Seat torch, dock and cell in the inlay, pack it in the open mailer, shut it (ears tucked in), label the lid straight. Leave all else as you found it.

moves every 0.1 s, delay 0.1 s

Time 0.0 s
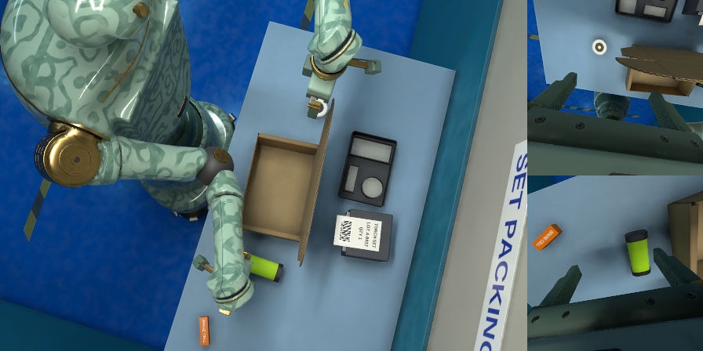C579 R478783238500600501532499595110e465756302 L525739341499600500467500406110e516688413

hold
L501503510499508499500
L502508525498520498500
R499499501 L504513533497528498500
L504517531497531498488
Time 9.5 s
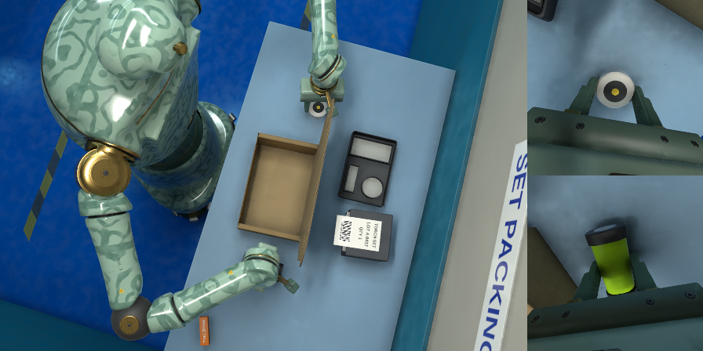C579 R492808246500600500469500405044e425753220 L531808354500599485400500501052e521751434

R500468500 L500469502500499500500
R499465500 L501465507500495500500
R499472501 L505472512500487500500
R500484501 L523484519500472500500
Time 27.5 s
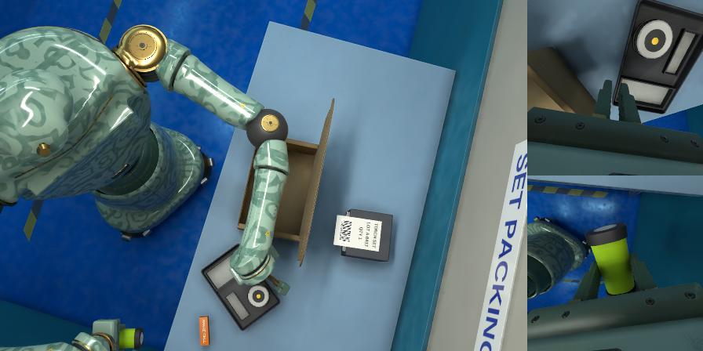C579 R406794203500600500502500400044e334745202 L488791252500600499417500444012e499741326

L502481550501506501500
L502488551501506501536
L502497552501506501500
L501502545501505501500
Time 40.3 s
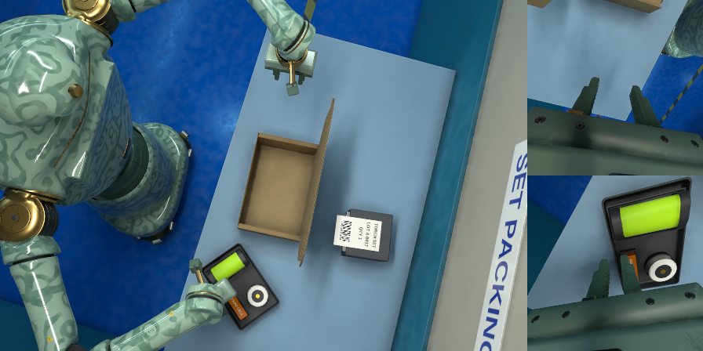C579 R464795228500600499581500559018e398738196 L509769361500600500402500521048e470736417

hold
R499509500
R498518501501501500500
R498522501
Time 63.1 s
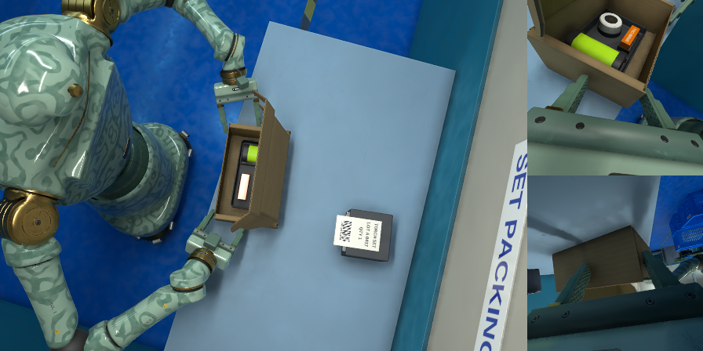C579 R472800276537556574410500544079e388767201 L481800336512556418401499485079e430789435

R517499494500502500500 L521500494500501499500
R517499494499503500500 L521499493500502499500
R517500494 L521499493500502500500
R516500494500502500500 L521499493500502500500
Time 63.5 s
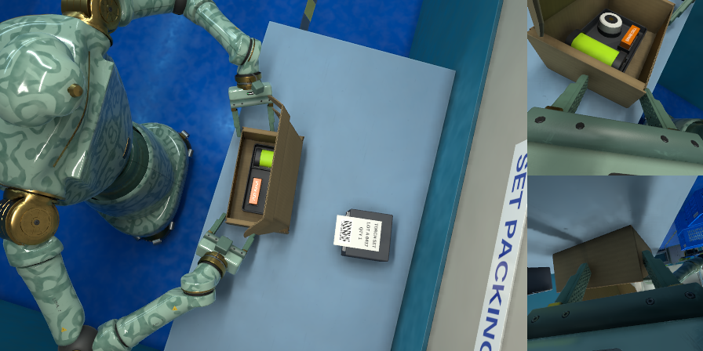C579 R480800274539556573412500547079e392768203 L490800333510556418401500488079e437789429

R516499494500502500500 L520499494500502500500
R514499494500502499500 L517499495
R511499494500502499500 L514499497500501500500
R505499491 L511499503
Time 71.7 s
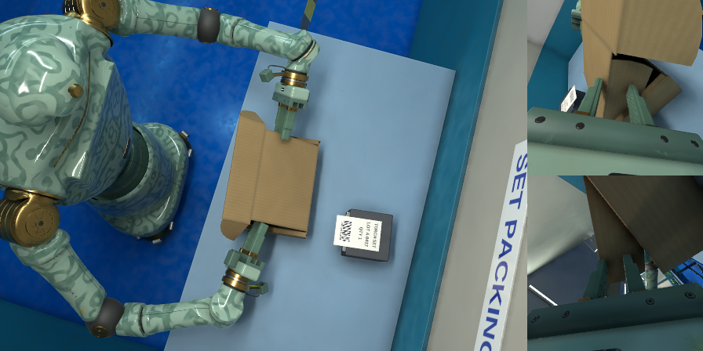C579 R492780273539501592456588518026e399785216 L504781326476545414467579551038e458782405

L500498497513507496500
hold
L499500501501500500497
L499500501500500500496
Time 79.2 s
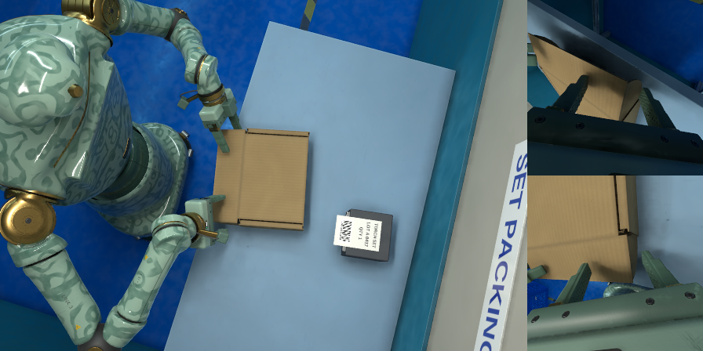C579 R468792280543587525504525403078e408759205 L472800329530574440532552579078e430801415

R545482518482509494509e557449540 L499500502506498500500
R552490523490505492500e543458539 L499500501507498500500
R556495527496502491506e532467537 L500500501507498501500
R558498528499500491500e526473538 L499500501507497501500
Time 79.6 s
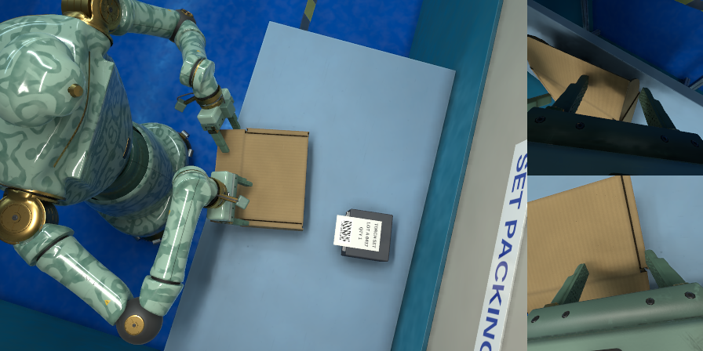C579 R489785288552585494491498400092e436737225 L471799330532580448528544585078e436799412

R558498529500499491505e523479540 L499500501506497501500
R558498529500499491500e521486543 L499500501506498501500
R556499529500499491503e518496543 L499500501507498501500
R549503526501499492500e514502540 L499500501507498500500
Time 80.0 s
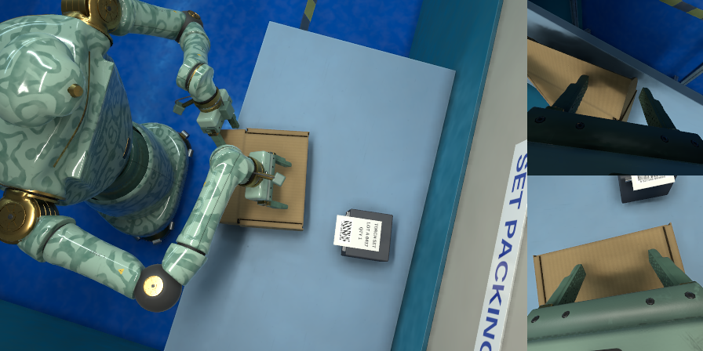C579 R514785300562578493491498400100e445731243 L471799330532584456525537589078e441796410

R539508521501500493500e510504535 L499500501507497500500
R523519513e506510523 L499500502508497501500
R509527506e503513512 L500501501511496502500
R502521502e501507504 L500502500517495504500e544459490
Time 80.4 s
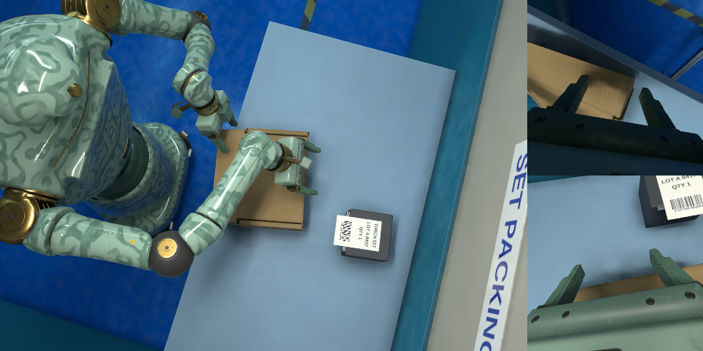C579 R528791307567574492491498400100e448734254 L470798331533588466521528594078e449791407

R500508500e500499502 L501503501521493505500e553441487
Re500497500 L504508503518493504500
L506511502512495503500e519473490
L504510502507498502500
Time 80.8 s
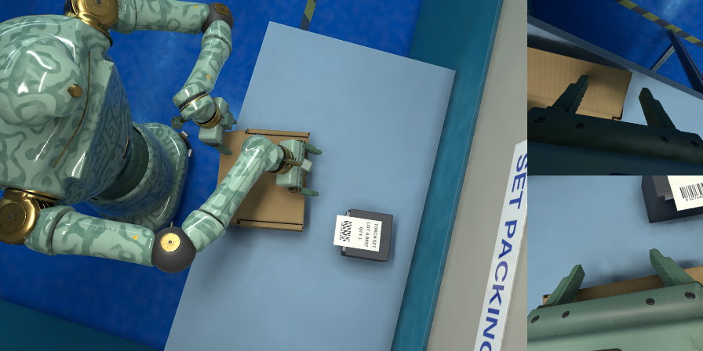C579 R528794307568573493491499400100e448734255 L471799331531595491512506599077e464773403

R499500501500499500500
R499500501
hold
L502503501
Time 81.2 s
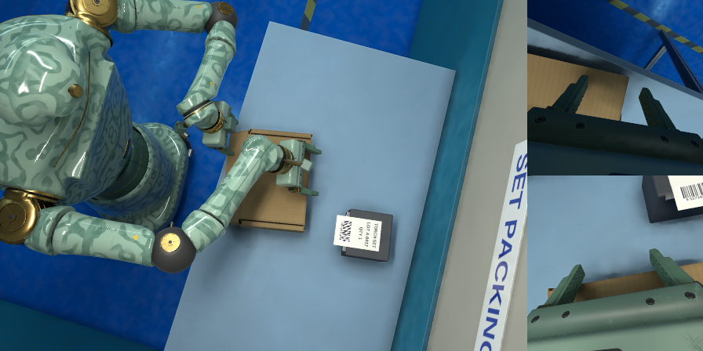C579 R528794307568573493491499400100e448734255 L472801331530595494511503599078e465772402

L506507500e500501501
L511511500e499502502
L515512500e497505501
L517511500
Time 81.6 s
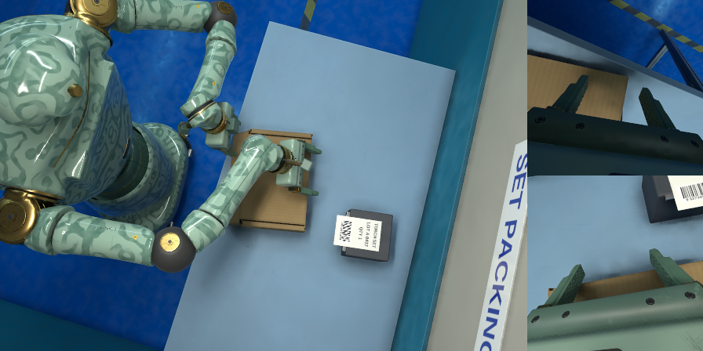C579 R528794307568573493491499400100e448734255 L475803331529595494512503599077e464773403

L516508500
L517505500501499500500
L517503500
L516502500
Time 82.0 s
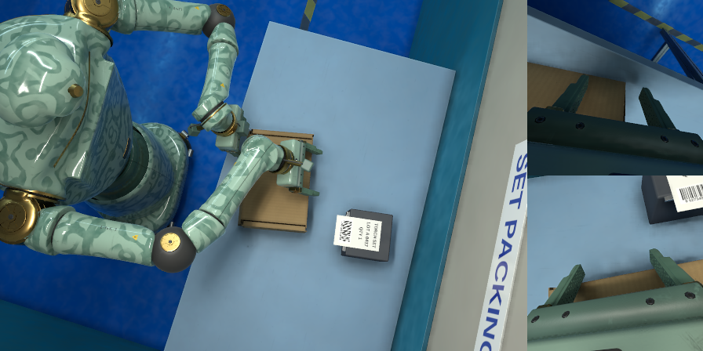C579 R529794307568573493491499400100e448734255 L481806331528596494512502599077e463775402

L511500499
hold
hold
hold
L501499501
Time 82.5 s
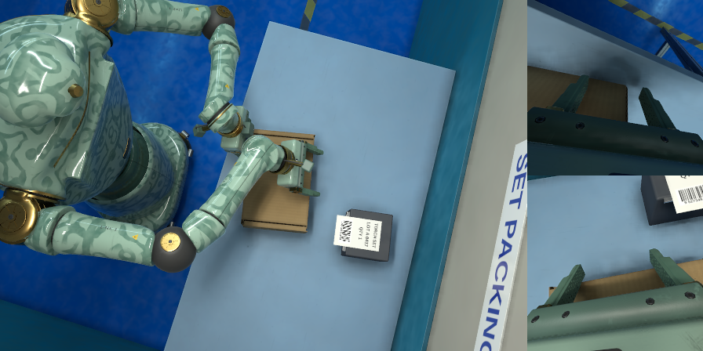C579 R529794306569572493490499401100e448734255 L482806330527596494513502599077e463775402

L497499502
L493499502
L492499501
L494499500
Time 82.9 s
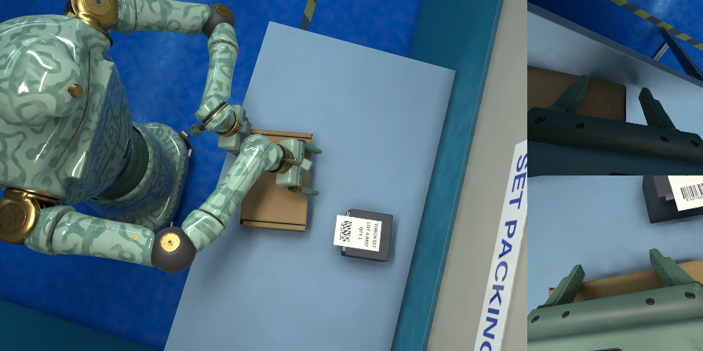C579 R528794307568573494491499400100e448734255 L480806331529596495511502599077e463775403

hold
hold
hold
R500485494499499500500 L488494501
R500470487497497500489 L478486501499499500500
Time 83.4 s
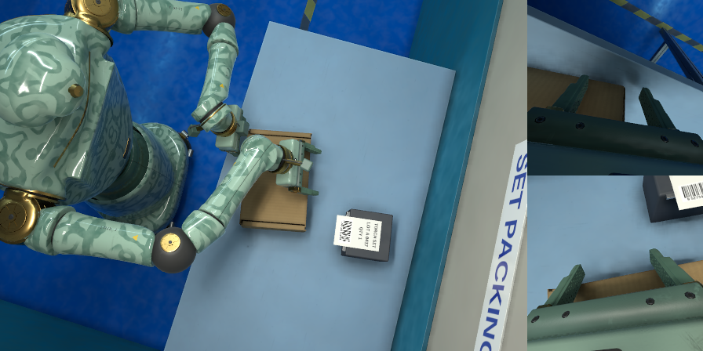C579 R528794307568573494492499400100e448732254 L479806331529596495511502599077e464773403

R502469480491490501500 L481473501498496501500
R503481475483483503486 L490465500498492504500
R505491472477476504500 L500462499496488506500e515463498
R505497470473471504485 L506464498495485508491e511469500
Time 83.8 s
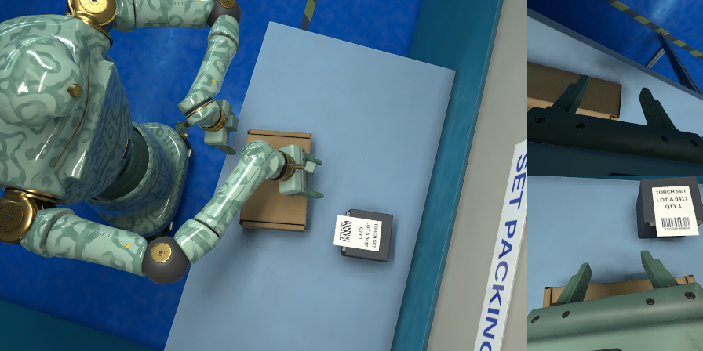C579 R529784299568573493506486401075e446726249 L473796331528596494505504600077e469763403

R505499469471469504500 L515473496492478511500e506480502
R505500469471469505486 L524484494489471514490e502491502
R506500469472469505500 L530493493488466516500e499500502
R506499469472469504486 L533496492487464516491e499504501
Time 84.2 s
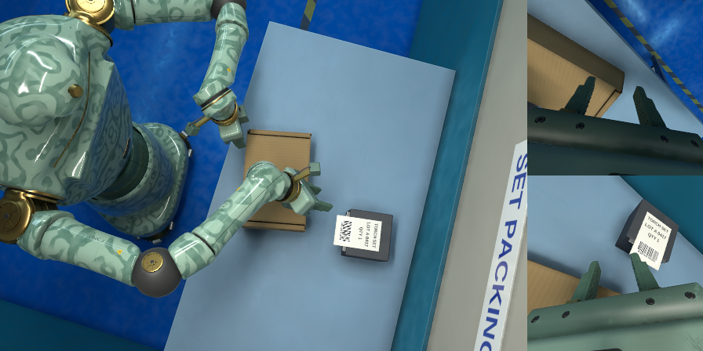C579 R532784285565575492551448432046e443719242 L481785329512599489466515593059e471754403

R505499469471470504500 L533497491487464516500e499506499
R504499471473472504500 L533497491487464516490
R503499481482480503500 L534497491487464516500
R501499490491490501500 L535497490487464515490
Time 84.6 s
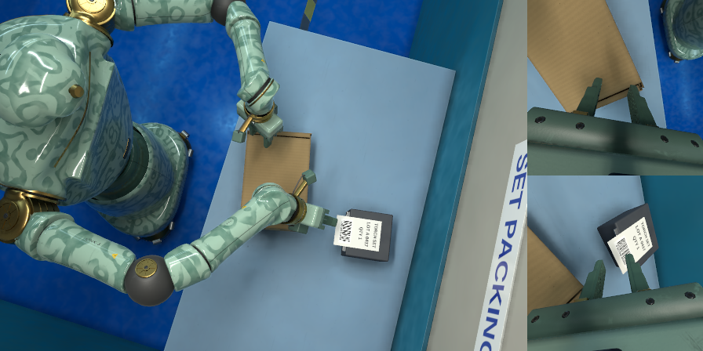C579 R534783274565576491572435477032e441717240 L493784326499597476425515564040e471756403

L536496490487464515500
L534497491487466515500
L521498494492478509500
L507499498497492503500
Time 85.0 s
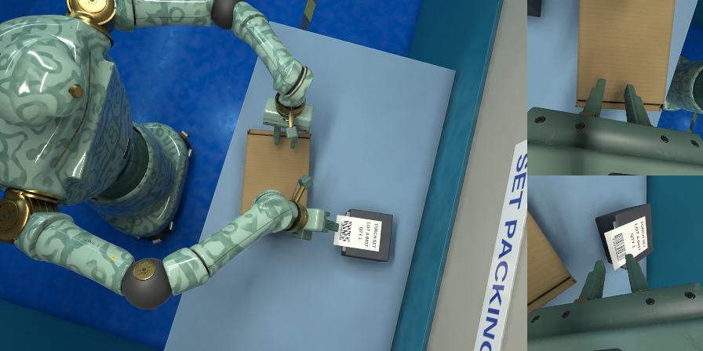C579 R534783271565575490575434489032e441716239 L509782321494589455401499512030e471757400

hold
L499500500500500499500
hold
hold
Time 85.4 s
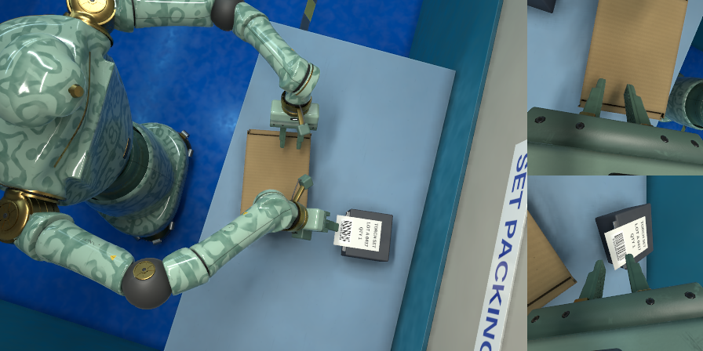C579 R534783271565575490575434489032e441716239 L510782321495589454400499509030e471757401

R503510500500500501500
R507521499
R510523499500499501500
R511517498
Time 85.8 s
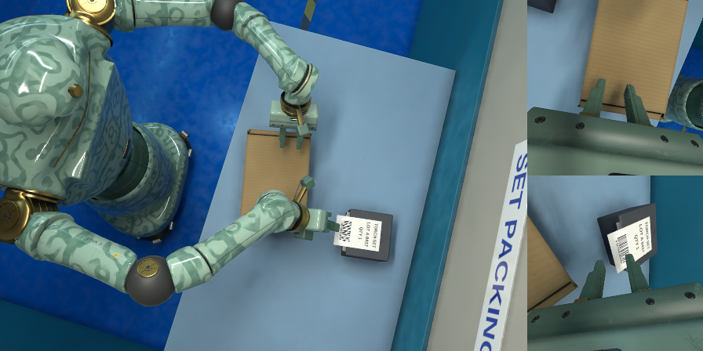C579 R536789271564576490576435489032e443722241 L510782321495589454400499509030e471757401

R514508498
R516502498500500500500
R513495499
R507491499
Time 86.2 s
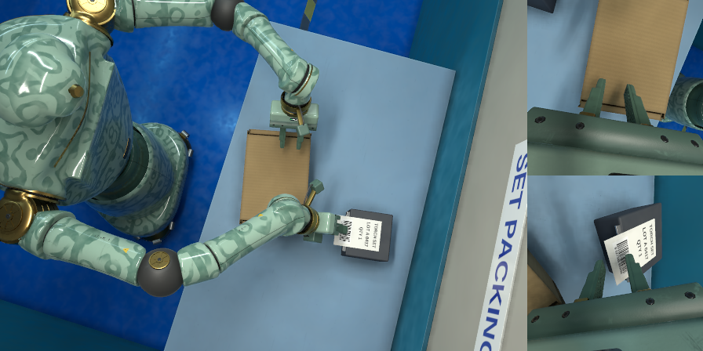C579 R542793270563577491576436489032e445726245 L510782321495589454400499509030e471757401

R503486499
R502486500500500500468
R501491500
hold
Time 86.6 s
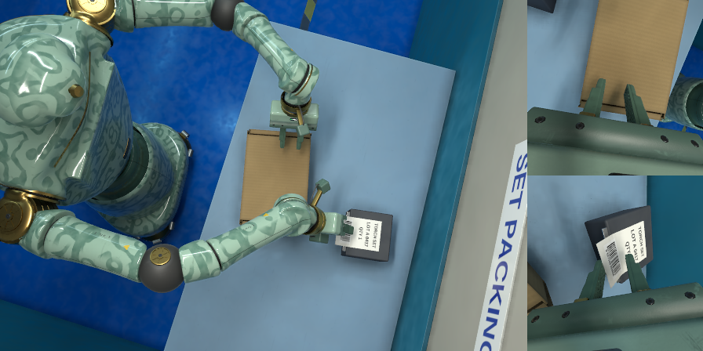C579 R544788270563577491576436489005e445725246 L510782321495589454400499509030e471757401

hold
R499496500
R499483500
R499469500
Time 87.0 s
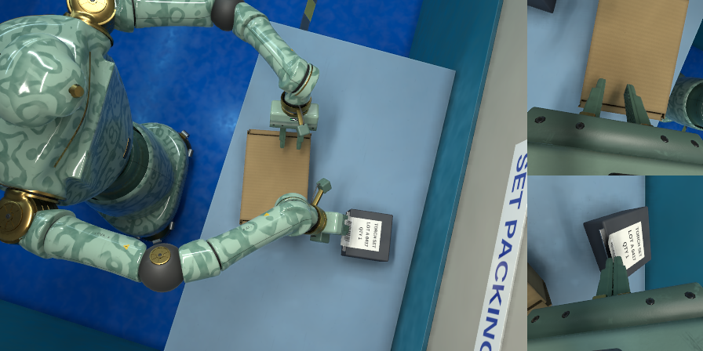C579 R544786270563577491576436489000e445723246 L510782321495589454400499509030e471757401

R498461500
R497461501
R493466505
R486471511
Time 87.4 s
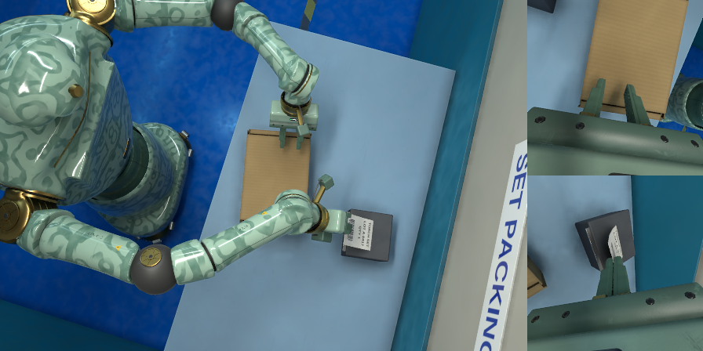C579 R544771270563577491576436489000e443715245 L510782321495589454400499509030e471757401

R474481519500499499500
R463492527500498500500
R455499534500498500500
R450500537500498500500
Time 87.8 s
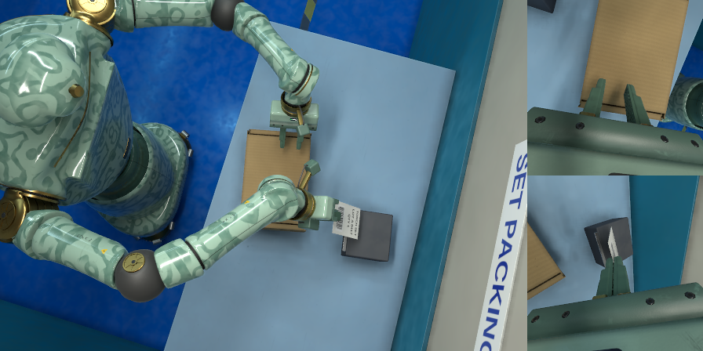C579 R532765279564576492576436491000e438705242 L510782321495589454400499509030e471757401

R448501539500497500500e489476503
R448501539
R448502539501498501500
R451502536501498501500
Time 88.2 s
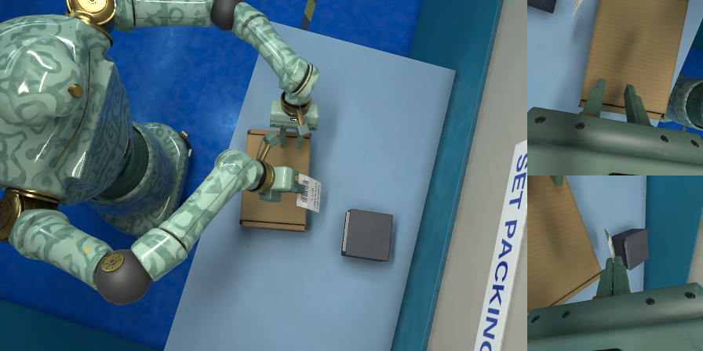C579 R510765295565576494576435493000e434695244 L510782321495589454400499509030e471757401

R469501522
R488501509500499501500
R498501502
hold
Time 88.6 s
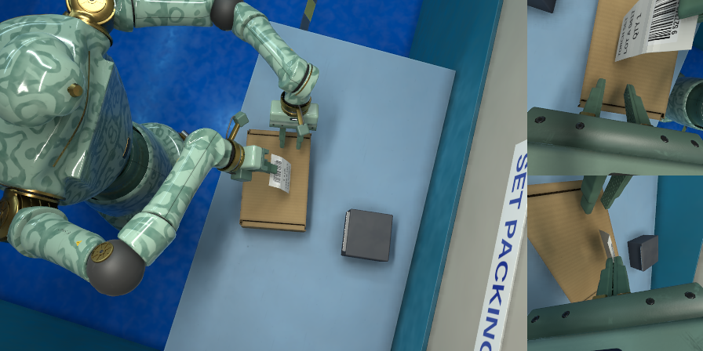C579 R499765303564576495576436494000e433693246 L510782321495589454400499509030e471757401

R500500500
R504504500
R508509500
R507512500
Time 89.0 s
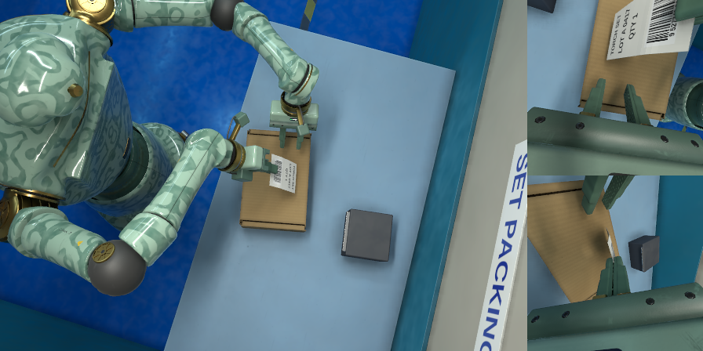C579 R501767303564577496577436495000e435695247 L510782321495589454400499509030e471757401

R502511501500500499500 L499499499500499499500
R494509501500500498500 L498499496
R488509501 L498500494
R487511501500500498500 L498500492
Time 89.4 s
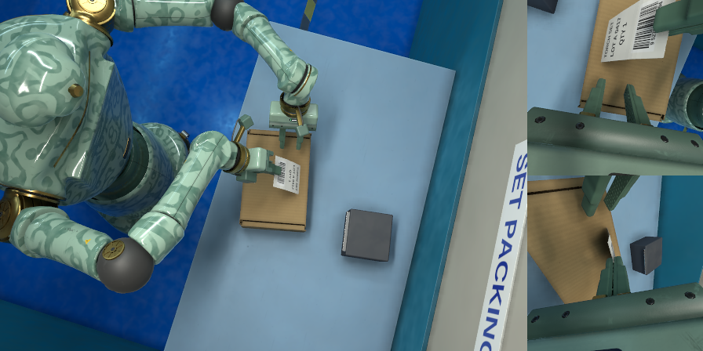C579 R501771303565576495576435494000e436697247 L510782320496589454400500508030e471757400

R488512501 L498500489
R489513501500500499500 L497501486
R490513501500500498500 L496503484499500501500
R492513501 L496504482
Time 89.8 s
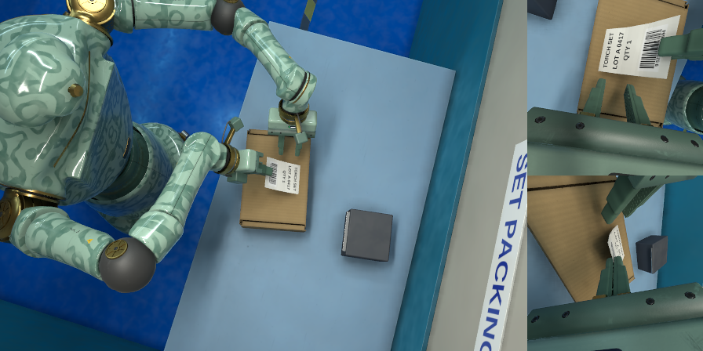C579 R496777304567574496574433494000e437699248 L509783315496589454400500508030e472757396

R493514501500500499500 L496506481500500501500
R495516500500500499500 L496507480500500502500
R496516500500500498500 L497508481
R497513500 L497509484500500501500
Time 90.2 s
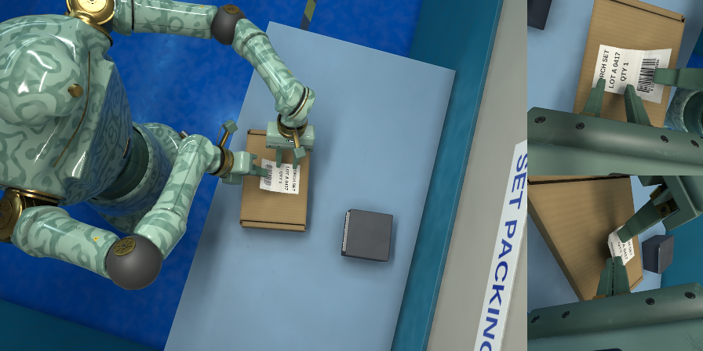C579 R494783304568573496573432494000e439702249 L507786307493588453400497508030e472758389

R498509500 L497510487
R499504500e501500505 L498511491e497509490
Re500498504 L499511494500500500500
L499507498
